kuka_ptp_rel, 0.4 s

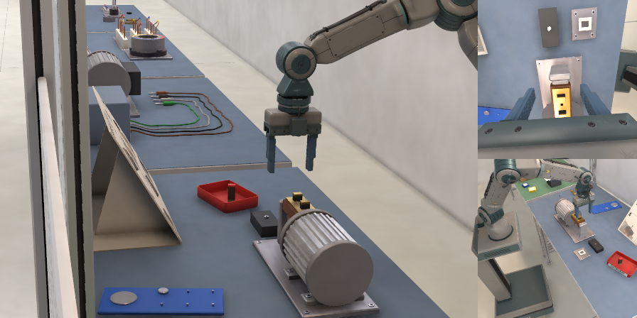R joints 52 39 52 93 -33 65 -92, 572 -153 1040, 0 0 -100, -98 -19 0, 74. Torso joints 551. Base. Camera 809 1425 1570, -8 -95 -31, -100 7 3

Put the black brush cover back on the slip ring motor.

PTP_REL {A1 1.27, A2 5.24, A3 -0.81, A4 -9.19, A5 -2.36, A6 4.36, A7 -5.77}
